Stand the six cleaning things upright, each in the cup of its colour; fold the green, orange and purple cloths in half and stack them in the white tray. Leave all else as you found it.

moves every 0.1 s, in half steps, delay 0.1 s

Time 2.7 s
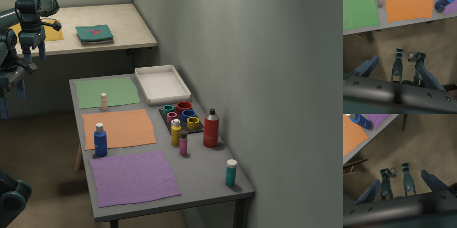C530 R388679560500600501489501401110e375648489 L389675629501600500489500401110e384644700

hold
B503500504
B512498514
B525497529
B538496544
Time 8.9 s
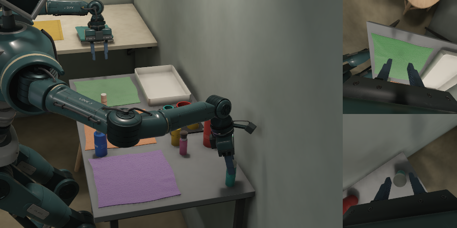C530 R554722547526597498491500400048e475663508 L430709722507597475597500526042e352657729

hold
hold
hold
hold
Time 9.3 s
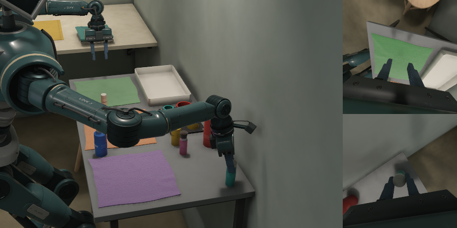C530 R554722547526597498491500400029e475663508 L430709722507597475597500526042e352657729

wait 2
R500486503
R497472509500502500500
R487456529
R476452552500502500500
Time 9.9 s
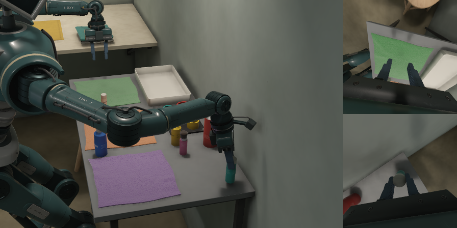C530 R553718548526597498490500400029e475662508 L430709722507597475597500526042e352657729

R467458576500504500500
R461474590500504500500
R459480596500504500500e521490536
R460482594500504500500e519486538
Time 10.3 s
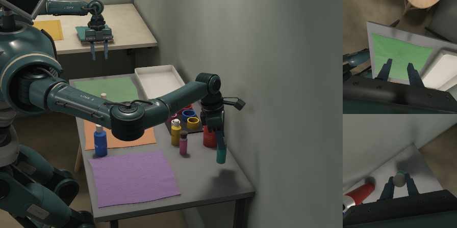C530 R547711562526597497488500401029e478660511 L430709722507597475597500526042e352657729

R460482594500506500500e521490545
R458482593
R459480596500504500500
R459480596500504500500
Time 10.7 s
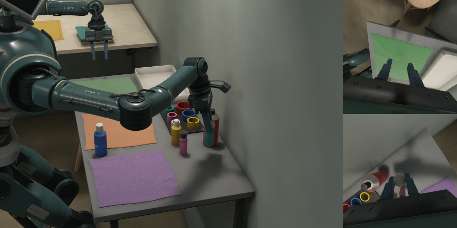C530 R538707582526596496485500401029e482658520 L430709722507597475597500526042e352657729

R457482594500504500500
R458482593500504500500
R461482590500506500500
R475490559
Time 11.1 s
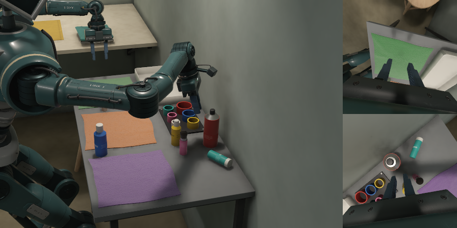C530 R528703604526596495482500402019e486657534 L430709722507597475597500526042e352657729

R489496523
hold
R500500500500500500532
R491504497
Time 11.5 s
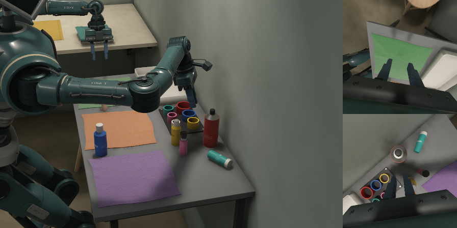C530 R525702609526596494480499402019e487656541 L430709722507597475597500526042e352657729

R479510491500502500500
R458520480501506501500
R438528472501508501500
R437528473501508501500
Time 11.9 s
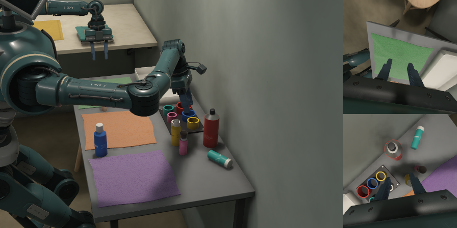C530 R519704606525597494477500403051e486657537 L430709722507597475597500526042e352657729

R454520481500506500500
R474512489
hold
hold
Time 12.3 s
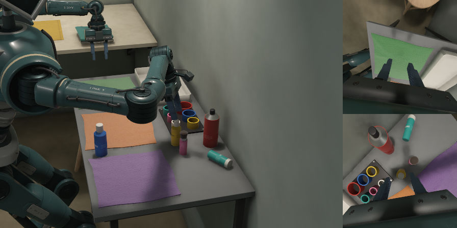C530 R511708603525596493474500403051e485659532 L430709722507597475597500526042e352657729

hold
R500510500
R499520501
R500538500
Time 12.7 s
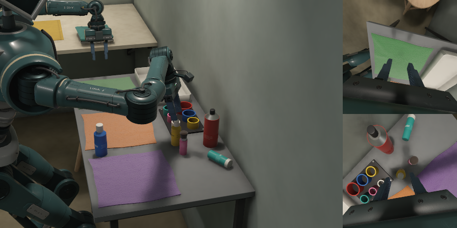C530 R511709603525597493474500403051e485660531 L430709722507597475597500526042e352657729

R500550500
R500560500
R500556500
R500544500
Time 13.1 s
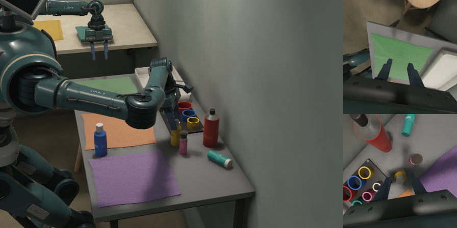C530 R511720603525597493474500403051e485664531 L430709722507597475597500526042e352657729

R500528500
R500514500
hold
hold
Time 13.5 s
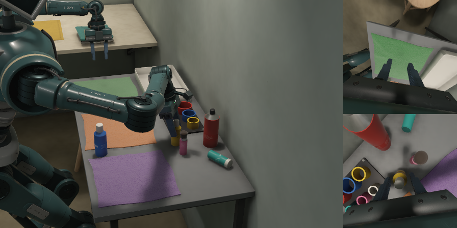C530 R511725603525597493474500403051e484667532 L430709722507597475597500526042e352657729

R500500500500500500471
hold
hold
hold
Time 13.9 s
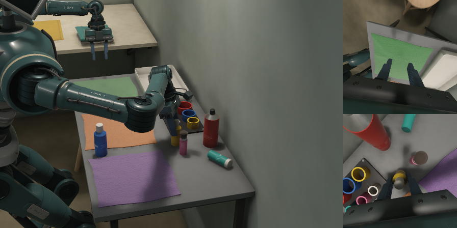C530 R511725603525597493474500403034e484667532 L430709722507597475597500526042e352657729

hold
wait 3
R502488504
R506474511
R521462531
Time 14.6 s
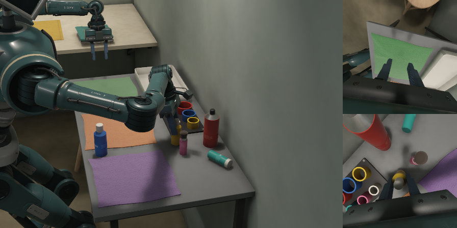C530 R511724603525597493474500403033e485667532 L430709722507597475597500526042e352657729

R534460554
R546462574500502500500
R550468581
R550472581
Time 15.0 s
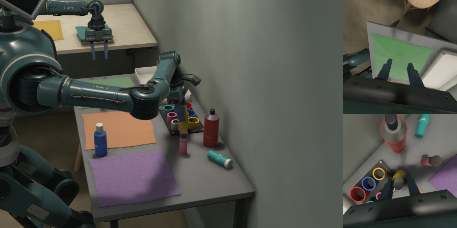C530 R518716615524597493473499404033e487663543 L430709722507597475597500526042e352657729

R546478574
R532494553
R519508529
R509510511
